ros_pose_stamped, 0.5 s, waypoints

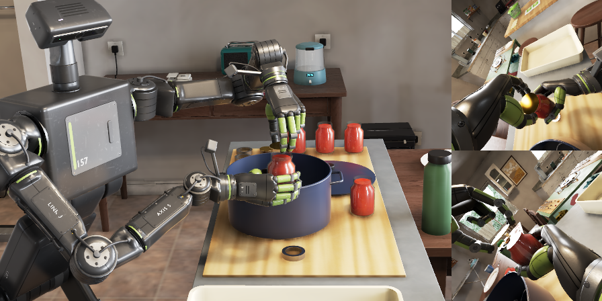R 466 265 1024, 14 99 -8, 99 -14 0, 50, tips 16 13 124, 22 78 125, 4 78 125, -13 80 122, -27 85 110. L 461 255 1105, 1 -2 -100, -82 57 -2, 47, tips 16 -15 124, 23 -78 126, 6 -77 126, -10 -40 64, -21 -39 58. Base. Camera 1293 -1065 1634, -57 75 -33, 81 59 -5
right_pose: {position: {x: 0.4660, y: 0.2653, z: 1.0241}, orientation: {x: -0.557, y: -0.482, z: -0.512, w: 0.442}}
right_gripper: {position: 0.0501}
right_thumb: {thumb_x: 0.0157, thumb_y: 0.0127, thumb_z: 0.1241}
right_index: {index_x: 0.0215, index_y: 0.0779, index_z: 0.1250}
right_middle: {middle_x: 0.0039, middle_y: 0.0776, middle_z: 0.1251}
right_ring: {ring_x: -0.0129, ring_y: 0.0802, ring_z: 0.1216}
right_little: {little_x: -0.0274, little_y: 0.0853, little_z: 0.1097}
left_pose: {position: {x: 0.4612, y: 0.2546, z: 1.1051}, orientation: {x: -0.465, y: 0.885, z: -0.011, w: 0.002}}
left_gripper: {position: 0.0473}
left_thumb: {thumb_x: 0.0156, thumb_y: -0.0153, thumb_z: 0.1242}
left_index: {index_x: 0.0235, index_y: -0.0782, index_z: 0.1256}
left_middle: {middle_x: 0.0064, middle_y: -0.0769, middle_z: 0.1256}
left_ring: {ring_x: -0.0099, ring_y: -0.0401, ring_z: 0.0645}
left_little: {little_x: -0.0212, little_y: -0.0391, little_z: 0.0584}
base: {forward: 0.0000, left: 0.0000, turn_left: 0.000}

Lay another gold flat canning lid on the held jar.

right_pose: {position: {x: 0.4659, y: 0.2653, z: 1.0249}, orientation: {x: -0.562, y: -0.481, z: -0.511, w: 0.439}}
right_gripper: {position: 0.0351}
right_thumb: {thumb_x: 0.0185, thumb_y: 0.0449, thumb_z: 0.1171}
right_index: {index_x: 0.0214, index_y: 0.0589, index_z: 0.1219}
right_middle: {middle_x: 0.0033, middle_y: 0.0668, middle_z: 0.1230}
right_ring: {ring_x: -0.0123, ring_y: 0.0746, ring_z: 0.1208}
right_little: {little_x: -0.0276, little_y: 0.0859, little_z: 0.1096}
left_pose: {position: {x: 0.4672, y: 0.2519, z: 1.0878}, orientation: {x: -0.465, y: 0.884, z: -0.015, w: -0.040}}
left_gripper: {position: 0.0452}
left_thumb: {thumb_x: 0.0154, thumb_y: -0.0167, thumb_z: 0.1241}
left_index: {index_x: 0.0235, index_y: -0.0780, index_z: 0.1251}
left_middle: {middle_x: 0.0064, middle_y: -0.0756, middle_z: 0.1257}
left_ring: {ring_x: -0.0099, ring_y: -0.0402, ring_z: 0.0650}
left_little: {little_x: -0.0206, little_y: -0.0391, little_z: 0.0590}
